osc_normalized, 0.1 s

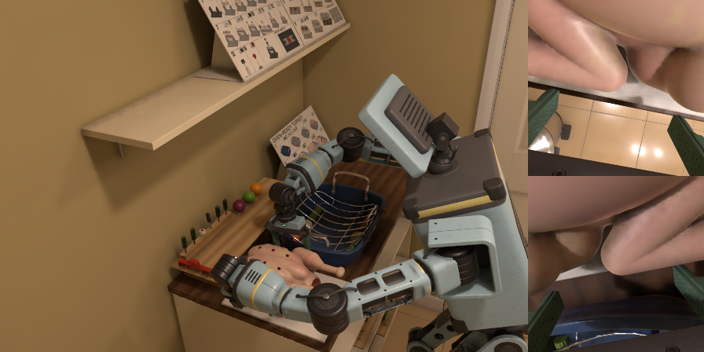R 539 10 88, -14 8 -99, 96 -24 -16, 110. L 592 276 59, -21 -31 -93, -97 20 15, 110. Base. Camera 190 1228 1097, 29 -82 -49, -95 -30 -7

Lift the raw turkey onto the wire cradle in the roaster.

[0.002, 0.013, 0.000, 0.021, -0.008, -0.011, -1.00, -0.005, -0.017, -0.003, 0.000, 0.000, 0.000, -0.99, 0.000, 0.000, 0.000]
